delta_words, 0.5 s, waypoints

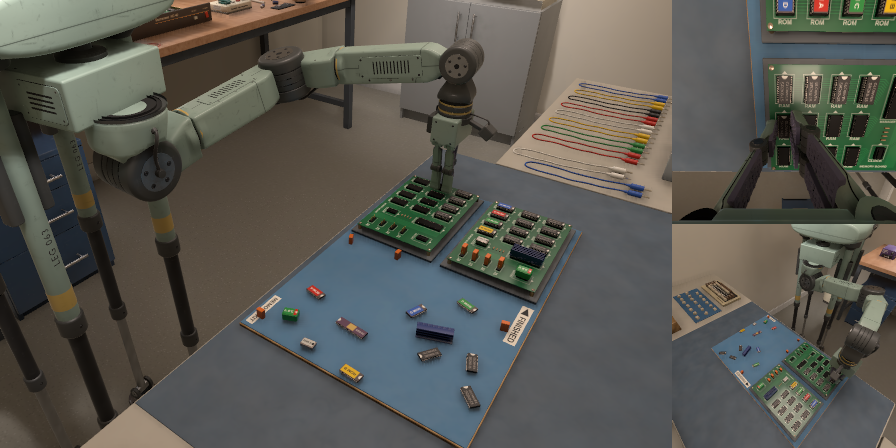R 229 535 946, 0 100 0, -57 0 -82, 16. Base. Camera 585, 0 56 83, 100 -1 0

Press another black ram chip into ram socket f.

R up 20 near 4 ccw 1 open 4 B500500500
